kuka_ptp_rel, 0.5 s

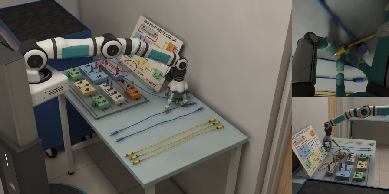R joints 23 86 33 0 61 38, 732 -285 10, 0 0 -100, 48 -88 0, 24, tips 0 -20 133, 112 -36 130, 12 16 132, -12 16 132, -111 -36 131. Torso joints 793. Base. Camera -770 -1561 1346, 58 59 -55, 71 -70 0

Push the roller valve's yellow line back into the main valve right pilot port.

PTP_REL {A1 -0.04, A2 1.99, A3 -2.15, A4 -0.01, A5 0.17, A6 0.04}
GRIP(24.4)
SET_ring({ring_x 0.6, ring_y -0.9, ring_z -0.1})
